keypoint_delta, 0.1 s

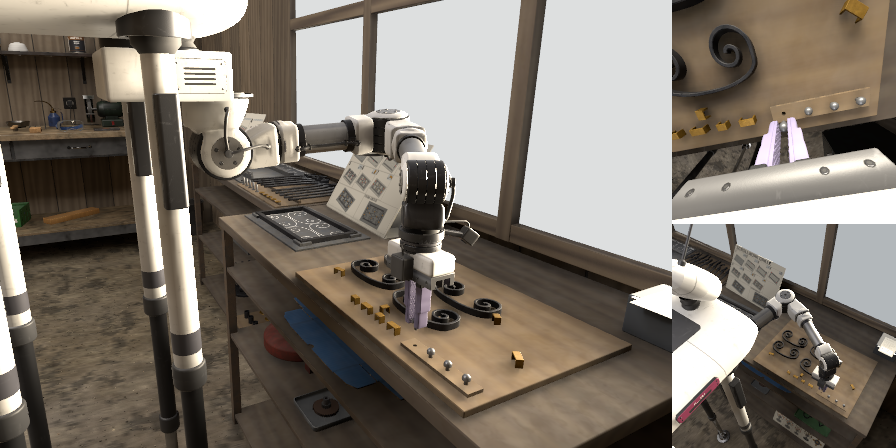R 135 365 710, 1 100 0, 50 -1 -87, 12. Base. Camera 434, 0 28 96, 100 -1 0

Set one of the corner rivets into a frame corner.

R500498502505501489494501509 B500500500
